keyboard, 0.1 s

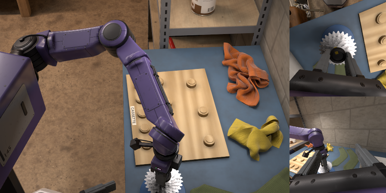R -59 855 401, 89 7 45, 46 -9 -88, 94. L 56 1071 598, 1 100 -1, 43 0 90, 42. Base. Camera 1210, 0 76 65, 100 0 0

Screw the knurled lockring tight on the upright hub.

L> x10
